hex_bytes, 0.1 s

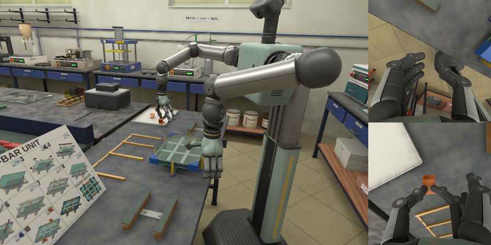R -127 503 1410, 1 100 1, 81 0 -59, 5, tips 0 -13 146, 23 80 144, 0 10 147, -23 78 145. L 107 466 714, 1 100 -1, -15 1 99, 20, tips 0 20 145, 23 -18 147, 0 -18 147, -23 -18 147. Base. Camera 1456, 1 36 93, 100 -3 0

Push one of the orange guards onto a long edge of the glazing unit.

6E48C17E37F37FF7A6FFF800800800800800800800800800800800800800800800800800800D6B800800800800800800800800800800800800800800800
